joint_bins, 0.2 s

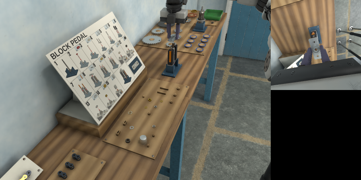R joints 85 98 -83 94 98 -96 99, 665 -322 187, 0 -1 -100, -100 -2 0, 27. Torso joints 687. Camera 354 624 643, 39 -69 -61, -89 -45 -7

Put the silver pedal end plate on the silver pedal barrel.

128 127 127 125 126 128 125 48 128
